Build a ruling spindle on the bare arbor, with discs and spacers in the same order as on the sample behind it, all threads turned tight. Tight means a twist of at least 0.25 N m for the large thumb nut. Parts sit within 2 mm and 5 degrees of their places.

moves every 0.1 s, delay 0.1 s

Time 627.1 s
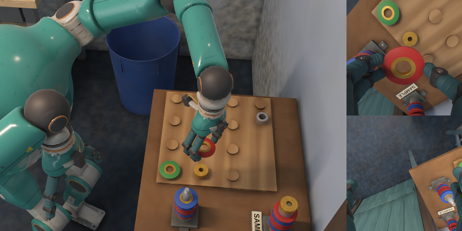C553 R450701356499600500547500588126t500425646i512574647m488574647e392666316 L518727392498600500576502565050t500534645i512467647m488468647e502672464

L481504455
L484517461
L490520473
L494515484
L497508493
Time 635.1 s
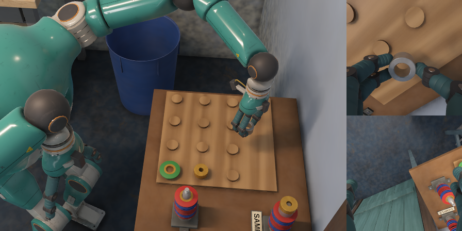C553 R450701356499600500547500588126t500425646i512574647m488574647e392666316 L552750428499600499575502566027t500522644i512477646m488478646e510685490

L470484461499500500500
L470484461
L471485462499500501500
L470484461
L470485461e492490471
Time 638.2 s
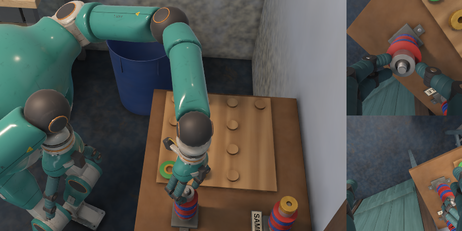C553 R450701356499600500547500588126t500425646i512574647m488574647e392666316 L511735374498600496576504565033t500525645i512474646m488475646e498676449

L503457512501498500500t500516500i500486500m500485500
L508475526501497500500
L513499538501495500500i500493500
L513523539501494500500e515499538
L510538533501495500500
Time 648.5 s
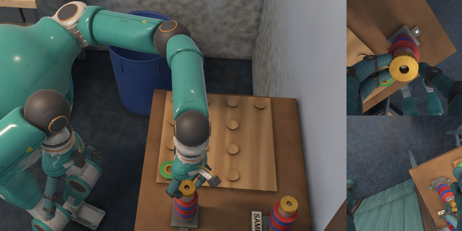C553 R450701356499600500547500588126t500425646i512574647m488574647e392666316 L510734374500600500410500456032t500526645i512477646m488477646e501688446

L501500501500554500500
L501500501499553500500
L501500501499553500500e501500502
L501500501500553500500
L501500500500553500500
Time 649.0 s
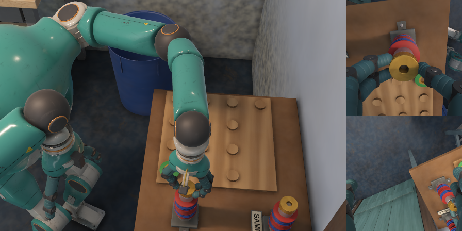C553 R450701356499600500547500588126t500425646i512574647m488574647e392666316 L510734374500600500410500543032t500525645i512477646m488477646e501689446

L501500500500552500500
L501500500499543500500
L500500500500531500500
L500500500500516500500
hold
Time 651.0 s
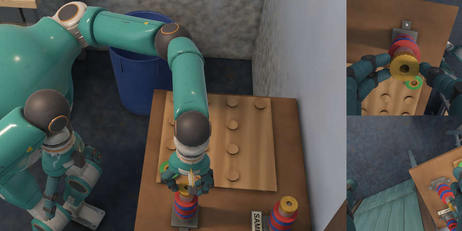C553 R450701356499600500547500588126t500425646i512574647m488574647e392666316 L510734374500600500402500479037t500528645i512474646m488474646e501687446

L500501500500445500500
L500500500500445500500
L500500500500445500500
L500500500500445500500e498493501
L500500500500444501500
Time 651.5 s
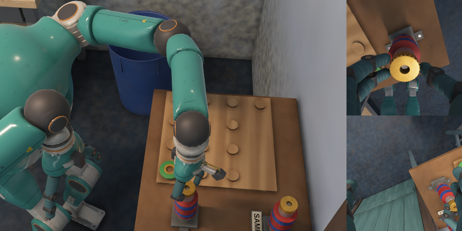C553 R450701356499600500547500588126t500425646i512574647m488574647e392666316 L511735374500600500478500403038t500529645i512474646m488474646e500685447

L500500500500445501500
L501499500500445500500
L500500500501445500500
L500500500500445500500
L500500500500445500500
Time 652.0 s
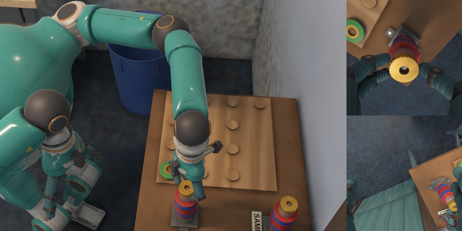C553 R450701356499600500547500588126t500425646i512574647m488574647e392666316 L511734374500600500564500423038t500528645i512474646m488474646e499682447

L500500501500445501500i500499500m500499500e497492501
L500500500500445501500
L500499500500445500500t500501500
L500500500501445500500
L500500500500444500500
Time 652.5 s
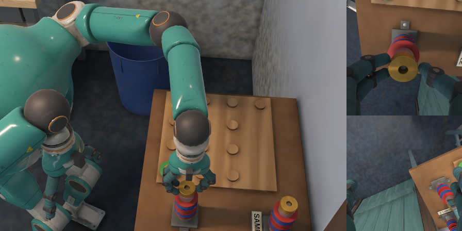C553 R450701356499600500547500588126t500425646i512574647m488574647e392666316 L511734374500600500599500515039t500528645i512473646m488473646e497679447

L500500499500444500500
L500500500500445501500
L500500500500447501500
L501500500500457500500
L500500500500469500500
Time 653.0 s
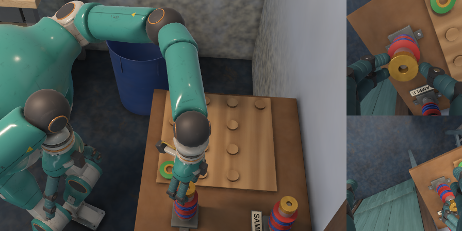C553 R450701356499600500547500588126t500425646i512574647m488574647e392666316 L511734374500600500541500591039t500529645i512473646m488473646e496676447

L500500500500483500500
hold
hold
L500500500500503500500t500496500i500503500m500503500
L500500500500507500500i500504500m500504500
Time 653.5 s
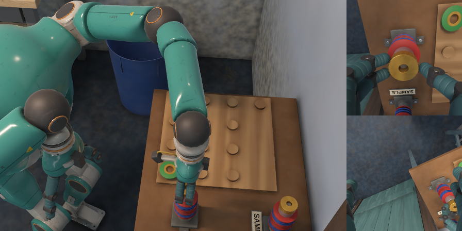C553 R450701356499600500547500588126t500425646i512574647m488574647e392666316 L511734374500600500521500598039t500529645i512473646m488473646e495675446

L500500500500514500500t500496500
L500500500500523500500t500501500i500499500m500504500
L500500500500536500500t500498500i500501500m500501500e501502501
L500500501500548500500t500493498i500505499m500504499
L499500501500554500500t500490497i500508498m500505498
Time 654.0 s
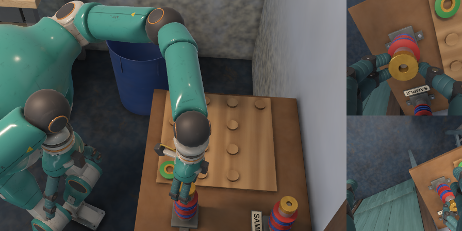C553 R450701356499600500547500588126t500425646i512574647m488574647e392666316 L511734374500600500562500579034t500527645i512474646m488476646e496677447

L499501501500554500500t500490497m500507498
L499500501500555499500t500490497i500508498m500508498
L499500501500555499500t500489497i500509498m500509498
L500500501500555500500t500488497
L500500501500554500500
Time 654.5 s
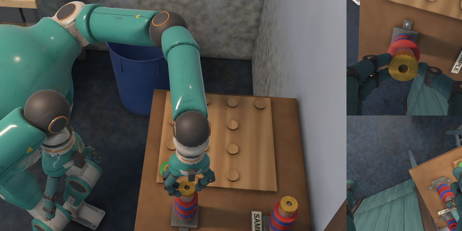C553 R450701356499600500547500588126t500425646i512574647m488574647e392666316 L511734374500600500599500489032t500525645i512476646m488477646e498681447

L500500502500554499500t500488496
L500500502500555499500
L500500502500555500500e502504500
L501500501500554500500
L501500501500555499500
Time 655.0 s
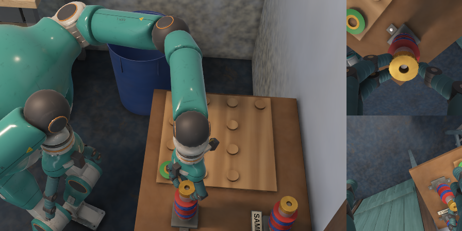C553 R450701356499600500547500588126t500425646i512574647m488574647e392666316 L510735374499600499543500410032t500526645i512477646m488477646e500684447

L501500501500554499500
L501500501500554499500
L501500501500555500500
L501500501499555500500
L501500501499555500500e502503501
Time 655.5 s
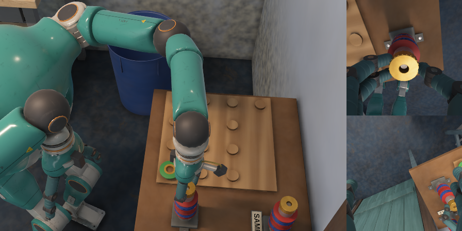C553 R450701356499600500547500588126t500425646i512574647m488574647e392666316 L510735374499600500438500422032t500525645i512477646m488477646e501687447

L501500500500555499500
L501500500500554499500
L501500500499554500500
L501500500499554500500
L501500500500555500500
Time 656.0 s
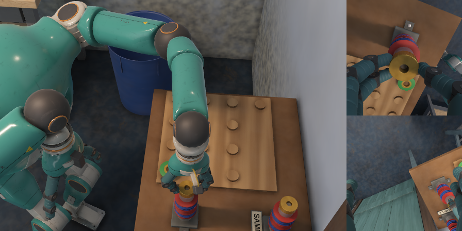C553 R450701356499600500547500588126t500425646i512574647m488574647e392666316 L510735374500600500400500502031t500526645i512477646m488477646e501689447

L501500500500555500500
L500500499500555500500
L500500499500553500500
L500500500500543500500
L500500500499531500500
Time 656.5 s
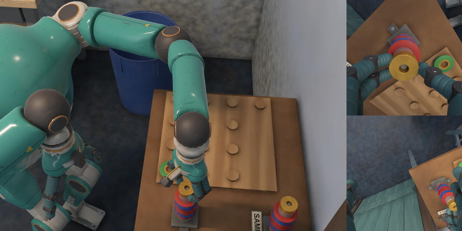C553 R450701356499600500547500588126t500425646i512574647m488574647e392666316 L511735374500600501446499584031t500525645i512477646m488477646e501691446

L500500500500517500500
hold
hold
L499500500500498500500t500491497i500506498m500506498e499495501
L499500500500495500500t500497499i500502499m500502499e499495501
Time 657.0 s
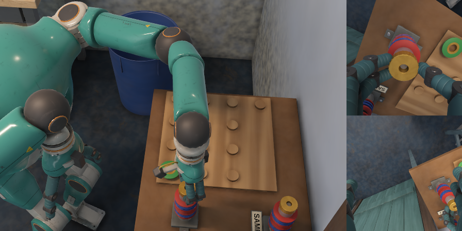C553 R450701356499600500547500588126t500425646i512574647m488574647e392666316 L511735374500600501465499594031t500525645i512476646m488477646e501690446

L500500500500489500500t500501500i500499500m500499500e500500499
L500500499500480500500t500502500i500498500m500498500
L500500500500465500500t500502500i500498500m500498500
L500500500500452500500
L500500500500447500500
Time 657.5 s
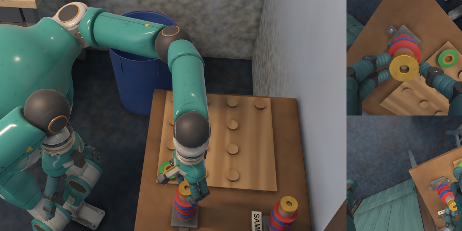C553 R450701356499600500547500588126t500425646i512574647m488574647e392666316 L511735374500600500430500572037t500528645i512474646m488475646e501690446

L500500500500446500500
L500500500500445501500i500499500m500499500
L501500500500445501500e499494501
L501500500500444500500m500499500
L500500500500444500500m500499500
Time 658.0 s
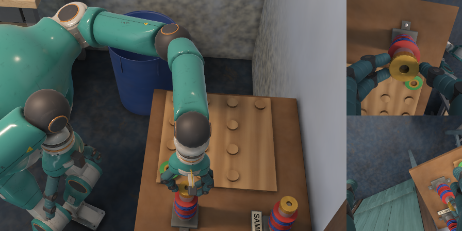C553 R450701356499600500547500588126t500425646i512574647m488574647e392666316 L511735374500600500402500479038t500529645i512473646m488474646e501688447

L500500500500445500500
L500500500501445500500
L500500500501445500500
L500500500500445501500
L500500501500445501500
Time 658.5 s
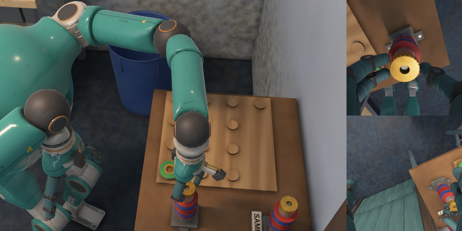C553 R450701356499600500547500588126t500425646i512574647m488574647e392666316 L511735374500600500468500405039t500529645i512473646m488473646e500686447

L500500501500445500500
L500500500500445500500e497490501
L500500500500445500500
L500500500500445500500
L500500500500445500500
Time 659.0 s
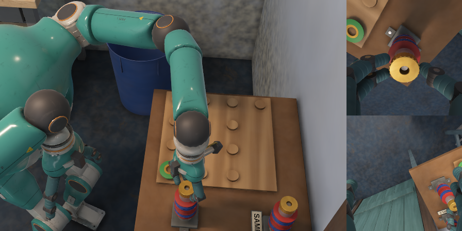C553 R450701356499600500547500588126t500425646i512574647m488574647e392666316 L511735374500600499564499423039t500529645i512473646m488473646e499682448

L500500500501445501500
L500499500500445501500
L500500500500446500500
L500500500500445500500
L500500500500445501500
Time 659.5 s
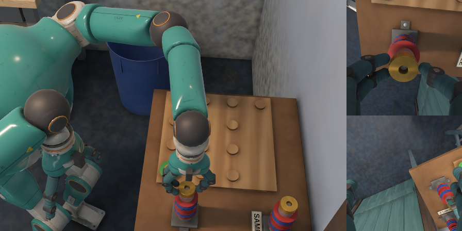C553 R450701356499600500547500588126t500425646i512574647m488574647e392666316 L511735374501600500599499515039t500529645i512473646m488473646e498679447

L500500500500445500500
L500500500501445500500
L500500500500447500500
L500500500500457500500
L501500500500469501500
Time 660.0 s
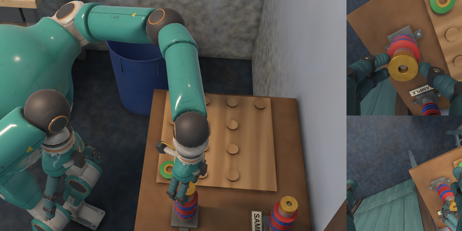C553 R450701356499600500547500588126t500425646i512574647m488574647e392666316 L511735374501600500535499594039t500529645i512473646m488473646e496676447

L500500500500484501500
L500500500500494500500
hold
hold
L500500500500504500500t500497500i500503500m500503500
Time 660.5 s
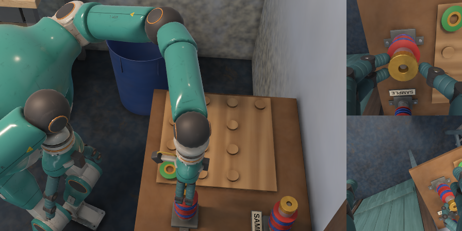C553 R450701356499600500547500588126t500425646i512574647m488574647e392666316 L511735374500600500521500598039t500529645i512473646m488473646e496676446

L500500500500507500500t500496500i500504500m500504500
L500500500500514500500t500496500i500504500m500504500
L500500500500523500500t500501500i500499500m500499500
L500500500500536500500t500496499i500503499m500502499
L500500500500547500500t500491497i500508498m500506498e502503501
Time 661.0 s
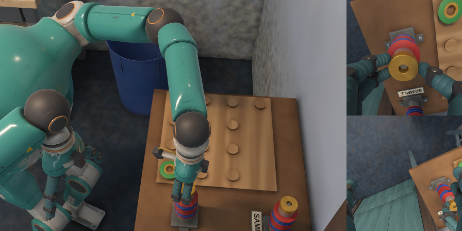C553 R450701356499600500547500588126t500425646i512574647m488574647e392666316 L510735374500600500547500588035t500527645i512474647m488475646e496677447

L500500500500553500500t500487496i500510497m500510497
L500500500499555500500t500491497i500508498m500508498
L500500500499555500500t500490497m500508498
L500500501500554499500
L499500501500554499500i500508498
